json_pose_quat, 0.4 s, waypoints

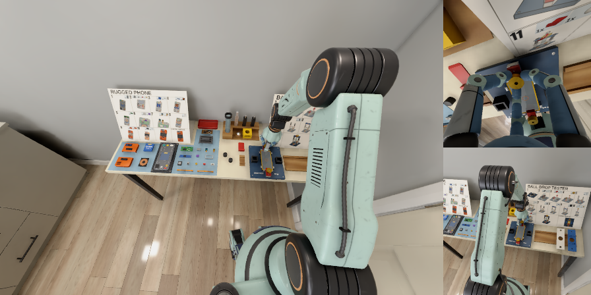R 473 -102 54, -1 0 -100, -85 -53 0, 21, tips 0 -19 145, 14 7 146, -19 10 145. Base. Camera 41 202 744, 54 -6 -84, -11 -99 0
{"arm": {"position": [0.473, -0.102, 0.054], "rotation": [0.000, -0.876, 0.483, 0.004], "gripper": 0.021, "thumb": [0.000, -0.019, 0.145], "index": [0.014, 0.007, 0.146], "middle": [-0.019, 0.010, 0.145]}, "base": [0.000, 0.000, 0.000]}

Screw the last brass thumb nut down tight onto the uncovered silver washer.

{"arm": {"position": [0.472, -0.102, 0.053], "rotation": [-0.002, -0.695, 0.719, 0.001], "gripper": 0.007, "thumb": [0.001, -0.004, 0.138], "index": [-0.001, -0.004, 0.136], "middle": [-0.008, 0.000, 0.140]}}
